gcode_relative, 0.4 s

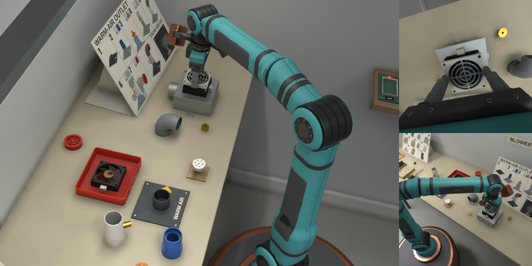R 470 -388 112, 0 0 -100, -2 100 0, 81. Camera 187 1046 1326, 12 -69 -71, -96 -25 8

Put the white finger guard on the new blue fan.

G91 G1 X-0.4 Y-0.5 Z-7.9 A0.0 B0.0 C0.0 S71.3
